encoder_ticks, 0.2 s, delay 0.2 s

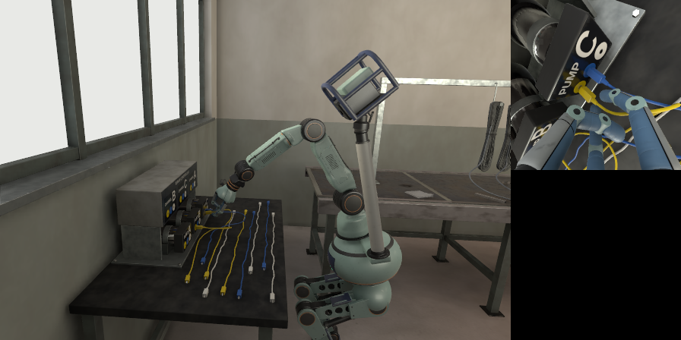R joints -8 12 103 -29 19 -148, 609 50 53, 57 -5 -82, -82 -2 -57, 24, tips 0 29 102, 13 8 147, -14 8 147. Torso joints 45. Base. Camera 343 1421 599, 5 -97 -24, -100 -6 3
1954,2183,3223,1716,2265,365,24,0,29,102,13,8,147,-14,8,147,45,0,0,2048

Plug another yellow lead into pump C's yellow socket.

1954,2183,3223,1716,2265,365,0,0,29,102,0,1,142,1,0,142,45,0,0,2048
